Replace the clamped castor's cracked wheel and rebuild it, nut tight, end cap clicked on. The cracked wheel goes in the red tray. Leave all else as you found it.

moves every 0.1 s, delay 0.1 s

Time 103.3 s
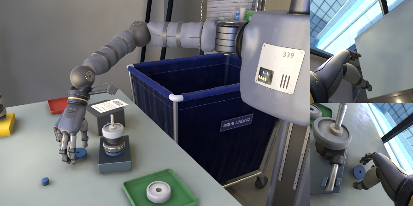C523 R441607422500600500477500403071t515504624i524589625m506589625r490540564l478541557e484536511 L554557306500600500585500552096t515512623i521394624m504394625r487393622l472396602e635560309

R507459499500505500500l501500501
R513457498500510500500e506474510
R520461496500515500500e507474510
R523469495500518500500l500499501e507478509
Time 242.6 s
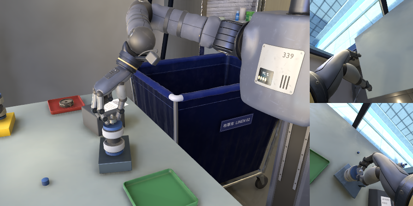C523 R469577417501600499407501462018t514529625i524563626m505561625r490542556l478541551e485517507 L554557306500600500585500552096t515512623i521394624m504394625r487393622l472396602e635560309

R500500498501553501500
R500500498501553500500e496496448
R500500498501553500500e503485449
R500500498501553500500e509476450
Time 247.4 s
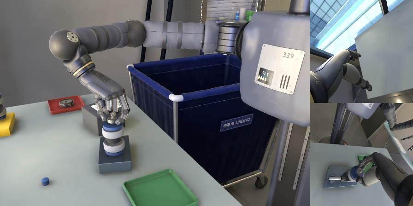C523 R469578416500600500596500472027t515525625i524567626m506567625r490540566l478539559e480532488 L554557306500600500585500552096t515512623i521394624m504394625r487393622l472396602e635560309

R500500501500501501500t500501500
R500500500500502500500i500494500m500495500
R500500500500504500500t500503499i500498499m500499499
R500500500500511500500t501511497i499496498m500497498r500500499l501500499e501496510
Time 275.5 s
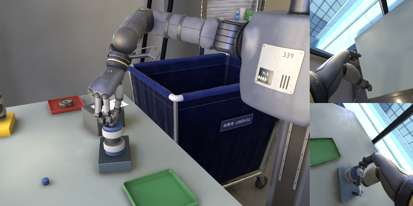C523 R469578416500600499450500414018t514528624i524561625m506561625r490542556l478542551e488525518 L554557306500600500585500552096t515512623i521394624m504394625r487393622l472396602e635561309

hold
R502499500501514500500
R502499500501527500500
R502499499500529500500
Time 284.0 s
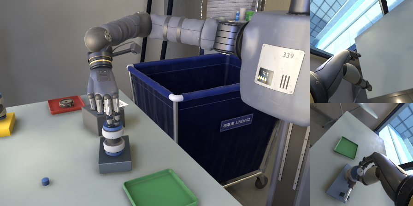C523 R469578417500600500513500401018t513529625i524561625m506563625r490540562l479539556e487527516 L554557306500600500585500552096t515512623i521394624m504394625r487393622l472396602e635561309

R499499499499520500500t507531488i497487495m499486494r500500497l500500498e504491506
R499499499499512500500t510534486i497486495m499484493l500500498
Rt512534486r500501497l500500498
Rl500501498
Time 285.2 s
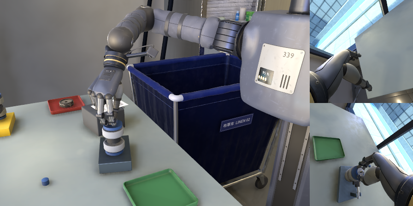C523 R469578417500600500463500407017t512530624i525561625m505563625r490542556l478542551e489523519 L554557306500600500585500552096t515512623i521394624m504394625r487393622l472396602e635560309

hold
hold
R500500499500509500500i496483494
R500500499500518500500
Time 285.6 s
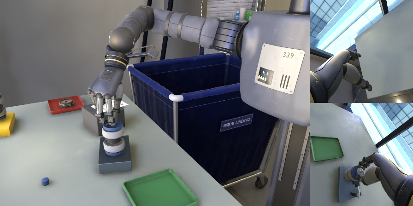C523 R469578417500600499458499409017t514530625i525561625m505562625r490543556l478542551e489523518 L554557306500600500585500552096t515512623i521394624m504394625r487393622l472396602e635560309

R500499499500520500500
R499499499500517500500e498494492
R499499499500510500500
Rt513534485i495484493
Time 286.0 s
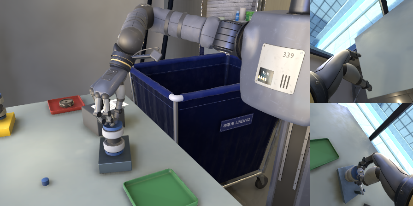C523 R469578416500600499439499421017t511530624i526560625m505563625r490543556l478542551e488521517 L554557306500600500585500552096t515512623i521394624m504394625r487393622l472396602e635561309

hold
hold
R498500500501510500500t515534485
R498500500501518500500
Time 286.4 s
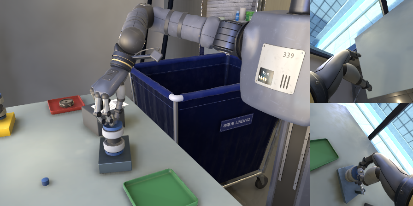C523 R469578416500600499435500424017t511530624i525561625m505563625r490543556l478542551e488521516 L554557306500600500585500552096t515512623i521394624m504394625r487393622l472396602e635560309

R499500500501519500500
R500499499500516500500
R501499499500510500500
Rt517535485m500486494
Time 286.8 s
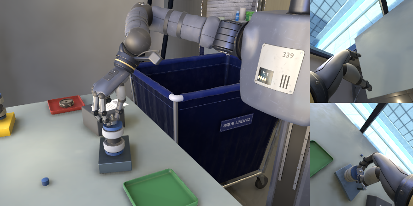C523 R469578417500600500421500439017t511529624i524562625m506562625r490543556l478542551e487520513 L554557306500600500585500552096t515512623i521394624m504394625r487393622l472396602e635560309

hold
hold
hold
R501500499500500500500t510518495i498491497m499493497
R501500499500498500500t499500500i500499500m500499500
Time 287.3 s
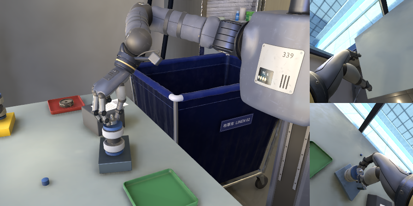C523 R469578417500600500420500440017t511529624i524562625m507562625r490543556l478542551e487520513 L554557306500600500585500552096t515512623i521394624m504394625r487393622l472396602e635561309

R501500499501494500500t500499500i500502500m500501500
R501500499501490500500t501498500i500503500m500503500
R501500500500482500500t502497500i500504500m500504500e504501509
R500500500500475500500t503496500i500504500m500505500r500499502l500499501
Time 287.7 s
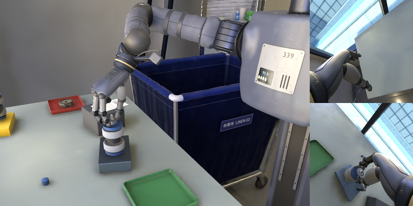C523 R469578416500600500426500433022t509527625i524564626m506564625r490543556l478542551e487520514 L554557306500600500585500552096t515512623i521394624m504394625r487393622l472396602e635561309

R500500501500472499500t504498500m500503500r500496504l501498505
R500500500500474499500t503500500m500501500r500499505l500499504
R499499500499484500500t502502500r500499503l501498504
R500499500499494501500r500501504l501499504
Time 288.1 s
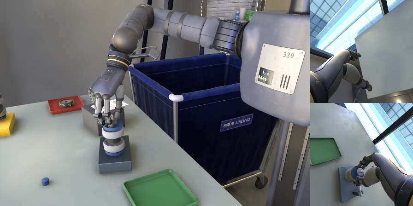C523 R469578416500600500455500411029t513524625i524568626m506568625r490541559l478540554e488522518 L554557306500600500585500552096t515512623i521394624m504394625r487393622l472396602e635560309

Rl501499504
Rt501501500r500501503
Rr500500502
Rl500500501
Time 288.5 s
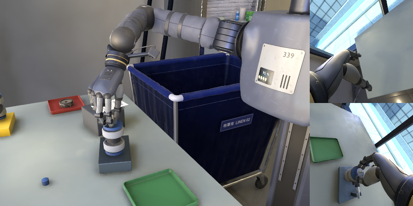C523 R469578416500600499460499408027t515526625i524568626m506568625r490541565l479539559e489522518 L554557306500600500585500552096t515512623i521394624m504394625r487393622l472396602e635560309

Rt500506500i500494500m500495500r500499502
R500501500
R500501500501500500500t500501500i500494500m500494500r500499501
R500500500501501499500t501504499i500498499m500499499
Rt502516496i499494498m500494497r500500499l500501499
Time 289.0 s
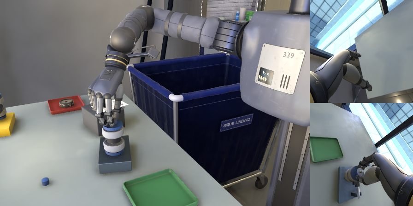C523 R469578416499600500460500408022t515527625i524563626m506565626r490541566l479539560e489522518 L554557306500600500585500552096t515512623i521394624m504394625r487393622l472396602e635560309

R500500500500501500500t503527491i498489496m499489495r500500497l501500497
R500500500t504534486i497485494m499485493l501500497
R500500500500502500500r500500497l501500497
R499500499500510500500t504532487r500500497l501500497
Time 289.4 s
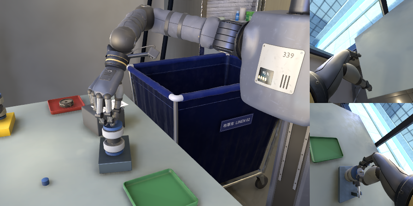C523 R469578417500600500459500409018t515530624i524562625m506564625r490540564l479539557e488522518 L554557306500600500585500552096t515512623i521394624m504394625r487393622l472396602e635560309

R499500499500523500500r500500497e499491495
R499499500500528501500r500500497l500500498
R498499500500524501500
R498499500500516501500t510531487r500501497l500501498
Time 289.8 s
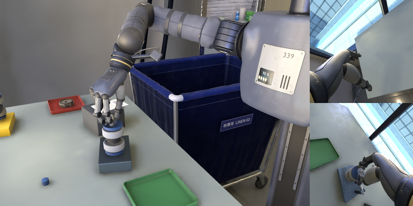C523 R470578416500600500434500425017t509530624i524561625m506564625r490540560l479539554e488520515 L554557306500600500585500552096t515512623i521394624m504394625r487393622l472396602e635561309

hold
hold
R498499500500501500500t513531487i497485495r499501498l500501499
hold
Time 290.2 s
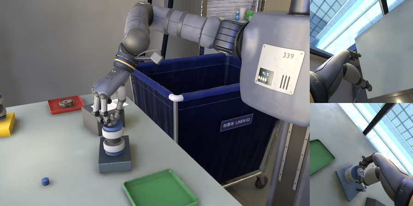C523 R469578416500600500427500432017t509530624i524562625m506563625r491541557l479540552e487519514 L554557306500600500585500552096t515512623i521394624m504394625r487393622l472396602e635561309

R499499500500505500500
R500500499500513500500t513532487i497484494r500502499l500501499
R500500499500518500500
R500499499500518500500
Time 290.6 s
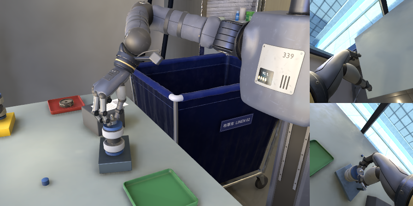C523 R469578417500600500419500441017t510530624i524562625m506563624r490543556l478542551e486519511 L554557306500600500585500552096t515512623i521394624m504394625r487393622l472396602e635561309

R500499499500513500500
Rt516532487m499486494
R500499499500502500500
Rt518532487
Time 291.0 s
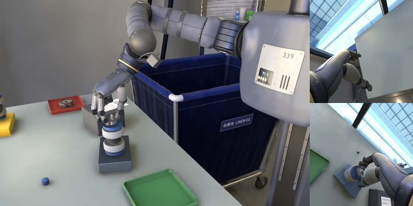C523 R469578417500600500412500453016t508531624i524562625m506563624r490543556l478542551e486518509 L554557306500600500585500552096t515512623i521394624m504394625r487393622l472396602e635561309

hold
Rt509517495i498491497m500495498
Rt499500500i500499500m500501500
Rt499499500i500501500m500502500
Rt500498500i500503500m500503500
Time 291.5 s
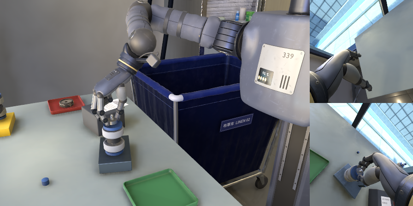C523 R469578417500600500411500454019t507528624i525563626m505562624r490543556l478542551e486518509 L554557306500600500585500552096t515512623i521394624m504394625r487393622l472396602e635561309

Rt501497500i500504500m500504500
Rt503493500i500508500m500508500r500499502l500499501
R501500500t506491500i499508500m501510501r500496504l501498505
Rt506494500m501506501r500499505l500499504
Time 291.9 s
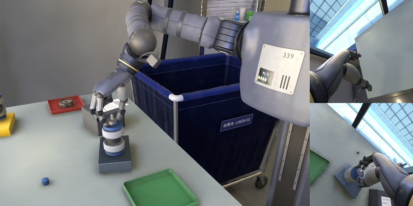C523 R469578416500600500411500454034t510522624i525570625m505570625r490542558l478541552e485518508 L554557306500600500585500552096t515512623i521394624m504394625r487393622l472396602e635561309

Rt504499500r500499503l501498504
Rr500501504l500499504
R500495500l501499504
R500486500t501501500r500501503
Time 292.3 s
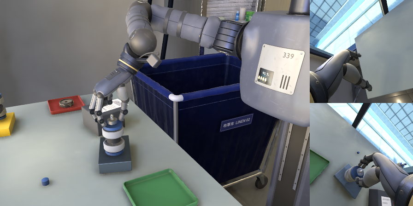C523 R469578416500600500411500454038t514520624i524573625m506573625r490541562l478539557e485518508 L554557306500600500585500552096t515512623i521394624m504394625r487393622l472396602e635561309

R498475499500501500500r500500502e503487500
R495465497500502500500l500500501e504482498
R485467492500505500500r500499501
R470478484500509500500r500499501
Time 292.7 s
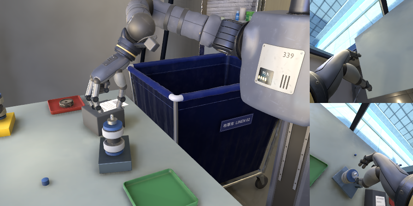C523 R466565415500600500410500457037t515521624i524573625m506573625r490541565l479539559e487512507 L554557306500600500585500552096t515512623i521394624m504394625r487393622l472396602e635561309

R459490478500513500500
R454497476500514500500e493495462
R454500476500514500500
R455501476500515501500
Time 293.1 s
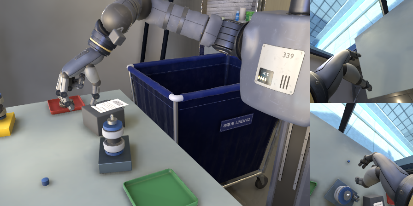C523 R448562405501600500403501475037t515521624i524573625m506573625r490540566l479539560e484510492 L554557306500600500585500552096t515512623i521394624m504394625r487393622l472396602e635561309

R456506477500515501500
R458514478500513501500
R465527482500511501500e498514462
R475539487500508501500e498519471
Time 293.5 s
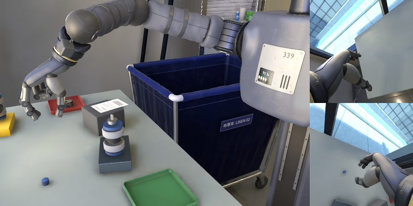C523 R431568396501600500400501494037t515521624i524573625m506573625r490540566l479539560e483515474 L554557306500600500585500552096t515512623i521394624m504394625r487393622l472396602e635560309

R485547493500505501500e497524481
R493551498e497525492
R498551499e497524494
R500549500e498523496
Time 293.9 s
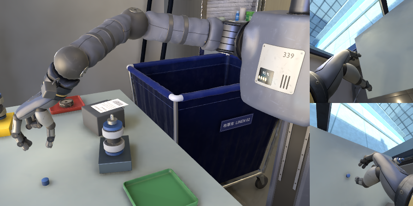C523 R427586394500600501400500499037t515521624i524573625m506573625r490540566l479539560e482522469 L554557306500600500585500552096t515512623i521394624m504394625r487393622l472396602e635561309

R501541500e499519496
R501529500
R500518500
R500511501
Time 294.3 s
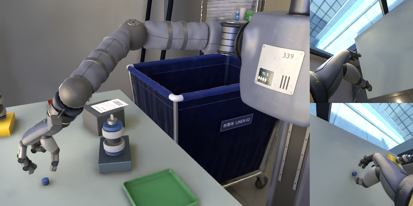C523 R427602394500600501400500499037t515521624i524573625m506573625r490540566l479539560e481530467 L554557306500600500585500552096t515512623i521394624m504394625r487393622l472396602e635561309

R500505501
R500501500
hold
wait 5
R500506500t500501500i500499500m500499500
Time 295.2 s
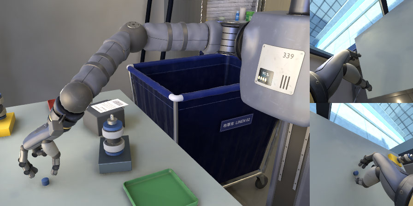C523 R427604394500600500400500499037t515521624i524573625m506573625r490540566l479539560e481532466 L554557306500600500585500552096t515512623i521394624m504394625r487393622l472396602e635561309

R500513500t501506499i499497499m500497499r500500499l500500499
R500515500t500501500i500499500m500499500r500500501l500501500
R500512500t500506499i500497499m500497499r500500499l500500499
R500507500t500500501i500498501m500499501r500500501l500500501
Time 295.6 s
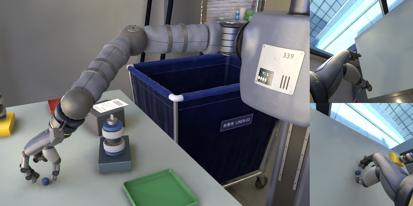C523 R427609394500600500400500499032t515524624i524571625m506571625r490540566l478539559e481535465 L554557306500600500585500552096t515512623i521394624m504394625r487393622l472396602e635561309

R501505500t500503500i500499500m500499500r499500500l501500500
Rt500499501i500500501r500500501
Rt500499500
hold
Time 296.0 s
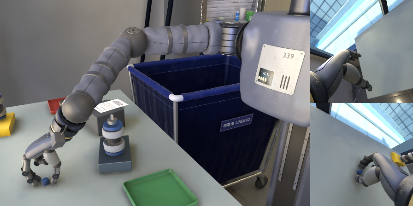C523 R427610394500600500400500499030t515525624i524570626m506570625r490540566l479539559e481536465 L554557306500600500585500552096t515512623i521394624m504394625r487393622l472396602e635561309

hold
Rt500505500i500493499m501496500
Rt500505500
Rm500496500
Rt500504500i500496500m500496500
Ri500496500m500496500
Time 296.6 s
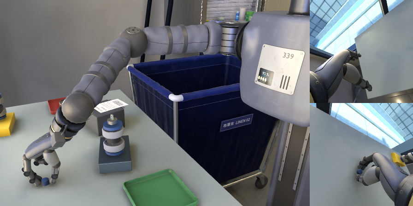C523 R427610394500600500400500499020t515529624i524563625m506565625r490540566l479539559e481536465 L554557306500600500585500552096t515512623i521394624m504394625r487393622l472396602e635561309

Rt500504500m500496500
Rt500504500i500496500m500496500
Rt500504500i500496500m500496500
Rt500499500i500501500m500498500
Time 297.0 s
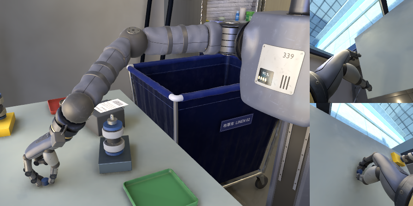C523 R427610394500600500400500499013t515532625i524559625m507561625r490540566l479539559e481536465 L554557306500600500585500552096t515512623i521394624m504394625r487393622l472396602e635561309

Rt500505498i499499499r500500499
Rt501510497i499497499m500498499r500500497l500500498
Ri499496499
R500496500m499496498r500500497l500500497
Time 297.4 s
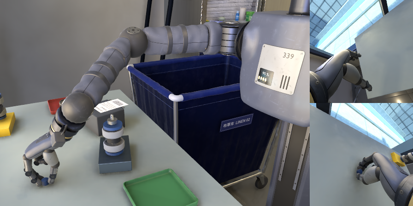C523 R427610394500600500400500499012t515533624i524560625m507560625r490540565l479539559e481536465 L554557306500600500585500552096t515512623i521394624m504394625r487393622l472396602e635561309

R500488500i499495498r500500497
R500476501r500500497l501501498e500485506
R502465502m500496498r500500497l501501498e500478508
R508457504e500474513
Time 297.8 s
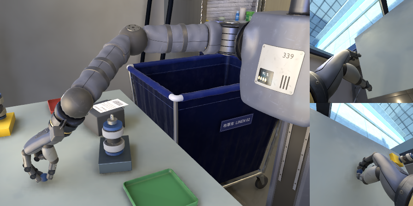C523 R427605394500600500400500499011t515534624i524559625m506560625r490540561l479540556e481533466 L554557306500600500585500552096t515512623i521394624m504394625r487393622l472396602e635561309

R516454507500499500500r500500497l500500498e500473520
R524456513500498500500t500509498l500500498e500474526
R532462518500497499500r499501498l500500498e502474532
R538468521500497499500t500510497l500501498
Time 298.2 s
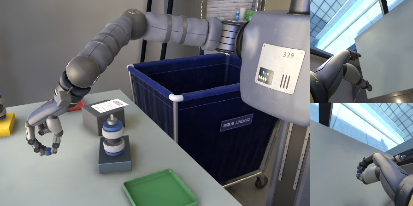C523 R433587397499600500400499497011t515534624i524559625m506560625r491540558l479540553e481522474 L554557306500600500585500552096t515512623i521394624m504394625r487393622l472396602e635560309

R542473522500497499500r500501499
R543475522500496499500
R543476523500496499500t501509497m500495498r500501499l500501499e507484530
R543477523501496500500e508484527
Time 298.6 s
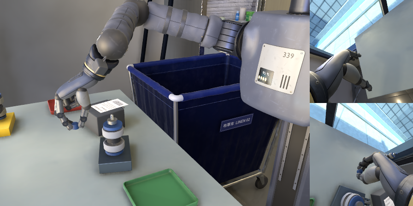C523 R450574406500600499400500492011t515534624i524559625m506560625r490541557l479541551e482514488 L554557306500600500585500552096t515512623i521394624m504394625r487393622l472396602e635561309

R542478522501497500500e508487525
R534488518501497499500r499501499e506493519
R521504511e502500511
R509513505e499505504
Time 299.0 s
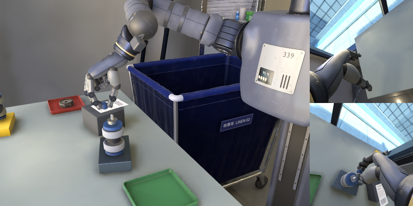C523 R468566416499600500401499487011t515534624i524559625m506560625r490542556l478542551e486509500 L554557306500600500585500552096t515512623i521394624m504394625r487393622l472396602e635560309

R503511501500500499500e499504501
R500506500
hold
hold
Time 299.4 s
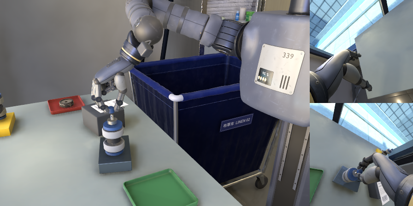C523 R469570416500600500401500487011t515534624i524559625m506560625r489542556l478542550e485510500 L554557306500600500585500552096t515512623i521394624m504394625r487393622l472396602e635561309

hold
R500500500
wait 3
R501504500
R501509499
